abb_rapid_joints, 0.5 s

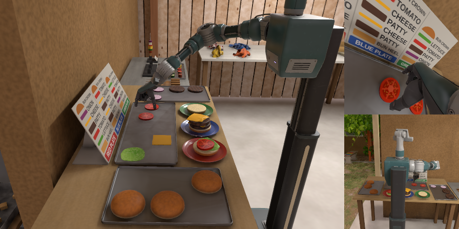R joints 77 42 -106 84 41 -52 82, 642 -204 70, 0 0 -100, 97 -25 0, 60, tips 15 -4 125, 15 98 126, 6 44 74, -10 40 66, -22 40 59. Torso joints 833. Base. Camera 517 1080 639, -1 -90 -43, -100 0 2
MoveAbsJ [76.9,42.0,-106.3,83.8,40.7,-51.6,82.3], vmax, fine, tool0;
g_MoveTo 60.4;
Set_thumb [15.3,-4.2,124.6];
Set_index [14.9,98.4,125.7];
Set_middle [6.2,44.0,74.3];
Set_ring [-9.8,40.5,65.8];
Set_little [-21.6,39.5,59.3];
Set_torso [833.2];
Set_base [0.0,0.0,0.0];

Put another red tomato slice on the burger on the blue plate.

MoveAbsJ [72.3,38.5,-107.8,77.2,37.1,-46.8,85.4], vmax, fine, tool0;
g_MoveTo 60.2;
Set_thumb [16.0,-3.5,124.8];
Set_index [15.7,98.1,125.7];
Set_middle [6.2,44.0,73.9];
Set_ring [-9.9,40.4,65.1];
Set_little [-21.2,39.5,58.9];
Set_base [0.0,0.1,0.0];
